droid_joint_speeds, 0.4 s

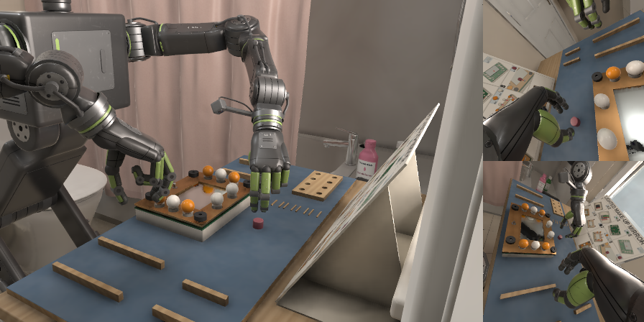R joints 107 65 -112 112 102 -46 -13, 453 -213 138, -1 0 -100, 58 82 -1, 37, tips 15 21 124, 24 73 125, 6 73 125, -10 40 66, -21 39 59. L joints 97 20 -116 77 110 -33 -12, 566 2 73, 0 1 -100, -50 87 0, 38, tips 15 -20 125, 24 -73 126, 6 -73 126, -10 -41 66, -22 -38 58. Torso joints 360. Base. Camera 894 -661 423, -46 82 -34, 87 50 3

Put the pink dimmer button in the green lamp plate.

[0.00, 0.00, 0.00, 0.00, 0.00, 0.00, 0.00, 0.61, 0.000, 0.000, 0.000, 0.000, 0.000, 0.000, 0.000, 0.000, 0.000, 0.000, 0.000, 0.000, 0.000, 0.000, 0.000, -0.11, -0.03, 0.01, -0.08, -0.03, 0.03, -0.03, 0.62, 0.000, 0.000, 0.000, 0.000, 0.000, 0.000, 0.000, 0.000, 0.000, 0.000, 0.000, 0.000, -0.001, -0.002, 0.001, 0.001, 0.000, 0.000, 0.000]
